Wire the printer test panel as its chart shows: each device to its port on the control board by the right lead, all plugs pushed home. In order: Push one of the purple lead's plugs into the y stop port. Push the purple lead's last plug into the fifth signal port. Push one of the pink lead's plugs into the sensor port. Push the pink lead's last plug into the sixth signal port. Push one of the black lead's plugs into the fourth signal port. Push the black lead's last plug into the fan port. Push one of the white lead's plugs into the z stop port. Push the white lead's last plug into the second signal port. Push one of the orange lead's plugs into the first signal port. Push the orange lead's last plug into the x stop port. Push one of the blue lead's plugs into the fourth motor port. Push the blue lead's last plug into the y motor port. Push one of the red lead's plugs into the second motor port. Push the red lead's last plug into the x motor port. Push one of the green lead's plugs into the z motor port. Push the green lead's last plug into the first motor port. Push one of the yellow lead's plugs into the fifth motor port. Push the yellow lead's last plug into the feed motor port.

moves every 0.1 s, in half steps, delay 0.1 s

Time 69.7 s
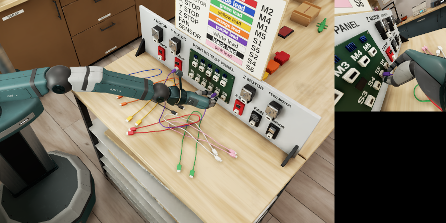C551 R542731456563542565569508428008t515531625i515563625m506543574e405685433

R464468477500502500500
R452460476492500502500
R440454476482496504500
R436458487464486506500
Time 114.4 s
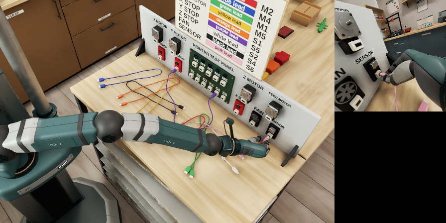C551 R589739404564547561572489432003t520530626i517551625m506545563e453685384

hold
hold
R500500502503500503500t500520494i502488495
R503500503506502507500i502487495
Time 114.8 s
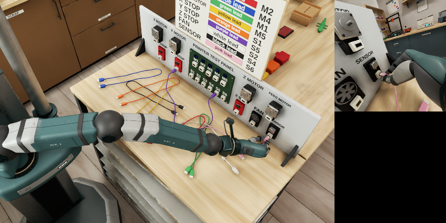C551 R589739404564547561572490432003t519530626i517551625m506545563e453685384

R503498503505502505500i502487494
R503496505505500503500
R503496505503500503500
R503498505
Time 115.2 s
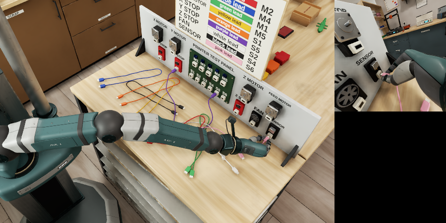C551 R590738405563547562572495431002t517532625i516553626m506545563e453685384

R505498505502500502500
R505498505
R506498507502500502500
R506498507502500502500t504517495
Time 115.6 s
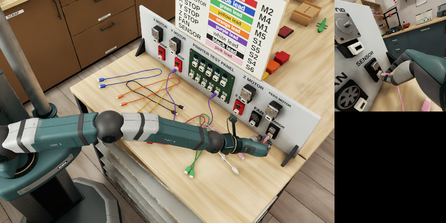C551 R590738405562547562572497431002t516532625i516553626m506545563e453686384

hold
hold
hold
R503498505t505520493i504481491
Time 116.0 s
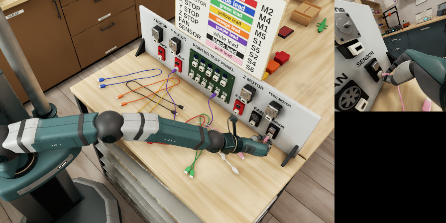C551 R590738406562547563572498430002t517532625i516553626m506545563e453686385

R502498508t506529489i506472486
Rt505531488i506471485
R502498510
R503498512502500502500i506472485
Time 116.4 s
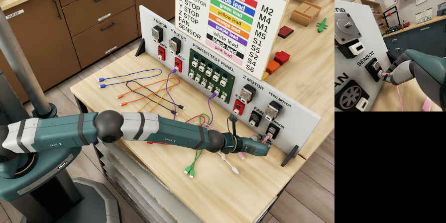C551 R590738406562547563572498430001t518533625i516553626m506545563e453685385

R503498512
R503498514502500502500
R505500515502500502500
R506500517503500503500
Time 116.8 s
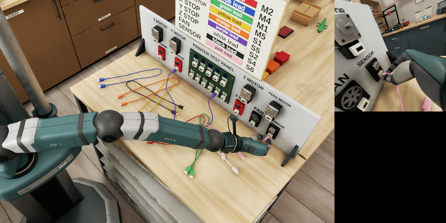C551 R590738406562547563571500430001t518533625i516554626m506545563e453685385

R506500519
R506500519502498502500
R507500521502500502500t501531487
hold
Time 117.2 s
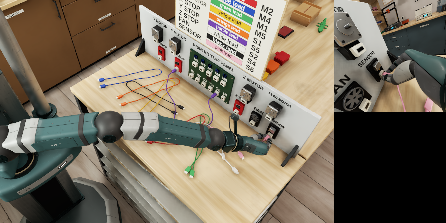C551 R590738407561547564571502430000t518534625i516555626m506545563e453686385

hold
hold
R503502516500498500500t504528487
hold
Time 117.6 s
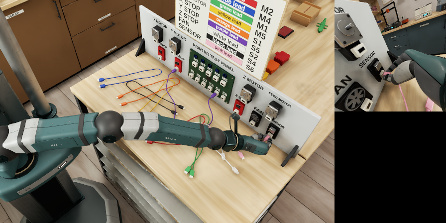C551 R590737407561547564571503430000t515536625i516556626m506545563e453687385

hold
R502504510498498498500t502514496i503483494
R499504504495498495500t500499500i500499500
R498504500495498495500t500498500i500502500
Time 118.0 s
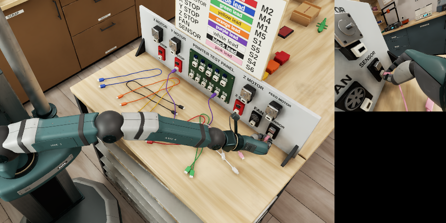C551 R590738407561547564571503430000t515536624i516557627m506545563e453687385

R497504497497498497500t500496500i500503499
R497504497498500498500t499493500i499507499m500500502
R497502495i499506498m500497504
Rt500498500i500504499m500499507
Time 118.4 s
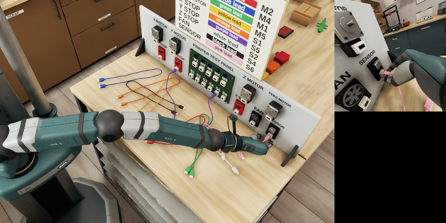C551 R590738407562547563572499431008t515531624i515562626m506545564e453686385

Ri500500499m500500504
Rm500500503
Rt500501500i500498500m500500502
Rm500500502
R500498502m500500502
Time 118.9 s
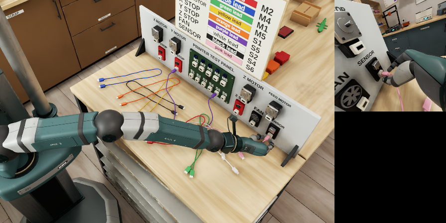C551 R590738406562547563572499430008t515530624i515564625m507543570e453685385

Rm500500502
R498498500m500500502
R490490492m500500502
R480478484500502500500t500496500i500504500m500500502
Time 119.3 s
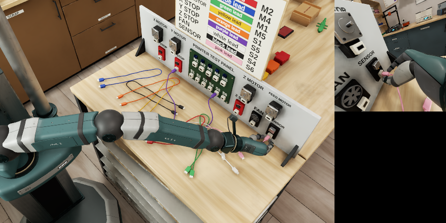C551 R589738406562547563572499430008t515530624i515563625m507543572e453685385

R468468476m500501502
R460464474498502500500t500497500
R444456479489498505500
R428450489477492509500
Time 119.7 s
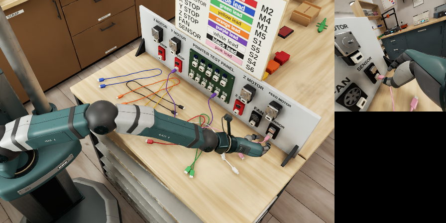C551 R582732401563548561571498429014t515527624i515567625m507544574e450672383

R420456507460480515500
R422468525445470520500
R429478540438462524500
R432484545438456526500
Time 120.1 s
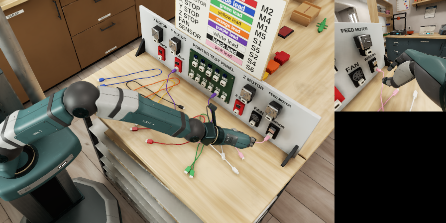C551 R566724402548571551581485444014t515527624i515567625m507544574e441652383

R434486545440454525500
R434484545443450523500
R434482545445446522500
R434484547447444522500
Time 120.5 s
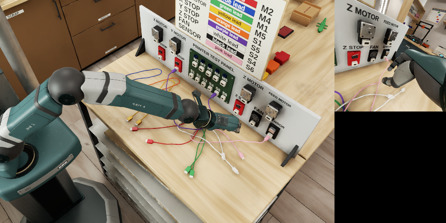C551 R551722409522594527597483481014t515527624i515567625m507544574e433642386

R440488546451444519500
R448490542459448517500
R462494531468460515500
R474496522480472511500
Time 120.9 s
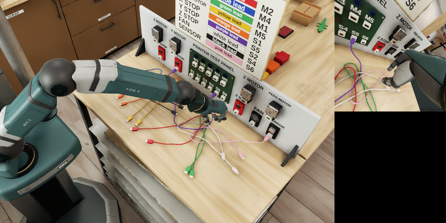C551 R538720416505600500597495522014t515527624i515567625m507544574e428638389

R486498513491486504500
hold
hold
hold
